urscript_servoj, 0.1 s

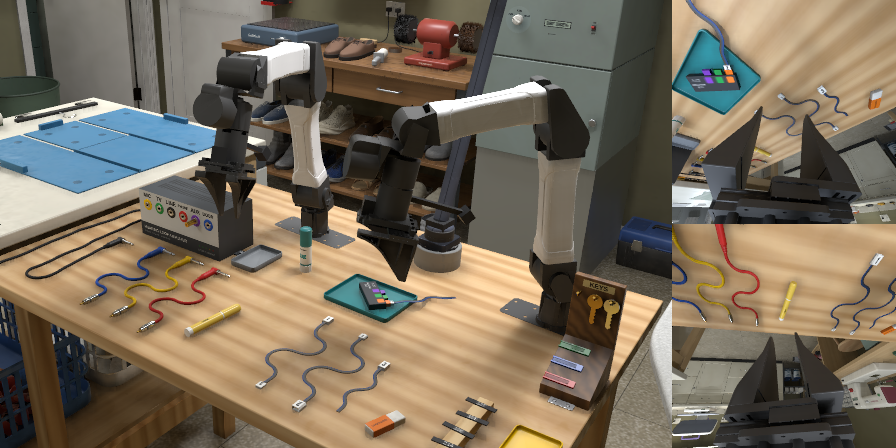R joints 17 12 76 71 89 -8, 409 -198 190, 34 11 -93, -42 90 -4, 28. L joints 43 5 96 67 94 -8, 293 107 132, 20 -8 -98, 77 63 10, 54. Camera 1264 759 727, -71 -58 -40, -64 76 2
servoj([0.2967, 0.2080, 1.3217, 1.2452, 1.5614, -0.1477]) # right
rq_move(160) # right
servoj([0.7563, 0.0848, 1.6804, 1.1711, 1.6471, -0.1482]) # left
rq_move(72) # left

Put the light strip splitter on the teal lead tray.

halt
